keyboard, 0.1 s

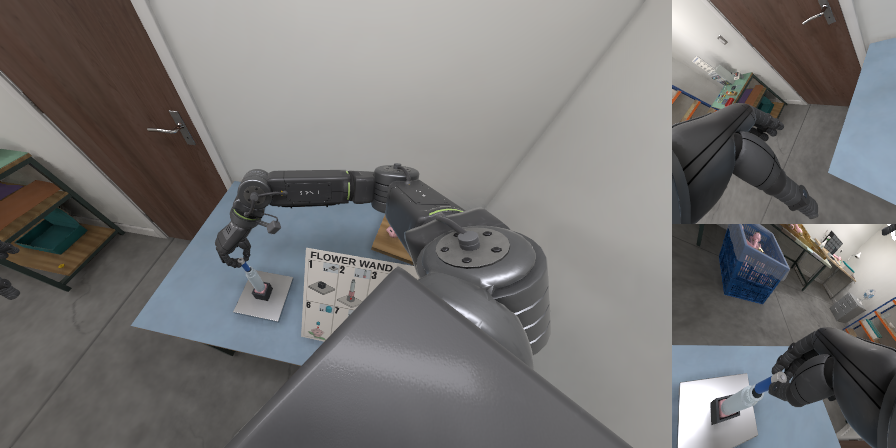R -236 496 279, 1 100 -3, -82 -1 -57, 6, tips 13 31 105, 20 50 105, 5 48 105, -8 36 47, -18 35 43. L -505 316 159, 0 100 0, 70 0 -71, 81, tips 13 10 103, 18 -89 104, 3 -90 105, -11 -90 102, -24 -88 86. Base. Head -44 51. Camera 741, 0 78 62, 100 0 0

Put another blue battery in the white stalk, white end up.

R> f1 w1 x6
